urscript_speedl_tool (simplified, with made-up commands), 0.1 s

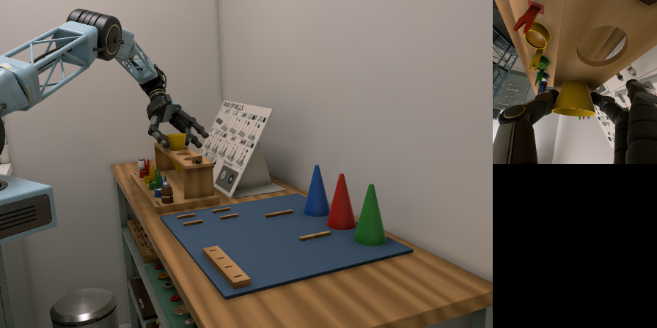R -248 257 1532, 37 75 -55, 80 4 59, 53, tips 0 -40 176, 30 99 175, 0 36 178, -30 99 175. Base. Camera 411, -1 22 98, 100 4 0

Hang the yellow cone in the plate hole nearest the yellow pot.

speedl(in_tool([0.000, 0.000, 0.000, 0.00, 0.00, 0.00]), a=5)
rq_move(165)
set_thumb([0.000, 0.000, 0.000])
set_index([0.000, 0.000, 0.000])
set_middle([0.000, 0.000, 0.000])
set_ring([0.000, 0.000, 0.000])
set_base([0.000, 0.000, 0.00])
